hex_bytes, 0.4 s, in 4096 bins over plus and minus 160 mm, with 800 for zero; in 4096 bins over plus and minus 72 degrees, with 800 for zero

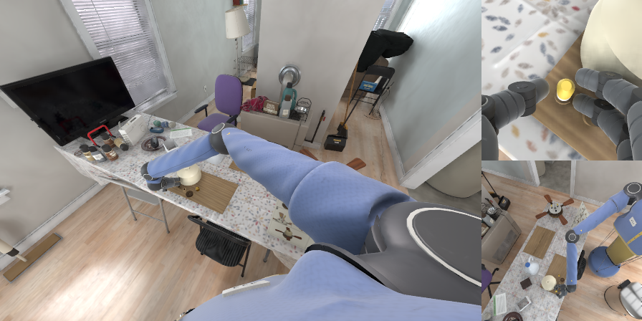R -465 901 659, -10 79 60, 99 0 16, 26, tips 0 -25 176, 15 24 178, -15 24 178. Base. Head -23 46. Camera 1699, 0 72 69, 100 0 0

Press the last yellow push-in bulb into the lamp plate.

800800800800800800E808008518038007A3801800799800800800800800800
